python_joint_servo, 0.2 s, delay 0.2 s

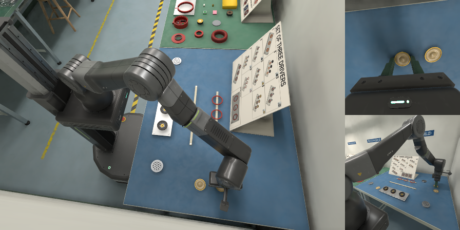R joints 22 70 52 0 58 68, 655 -315 15, 0 0 -100, -100 0 0, 44. Torso joints 493. Base. Camera 551 -449 840, -14 46 -88, 99 13 -9
arm.servo_j([0.391, 1.216, 0.903, 0.001, 1.016, 1.183])
arm.gripper.move(0.044)
torso.move(0.493)
base.move(0.000, 0.000, 0.000)

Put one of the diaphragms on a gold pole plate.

arm.servo_j([0.392, 1.218, 0.898, 0.002, 1.023, 1.182])
arm.gripper.move(0.040)
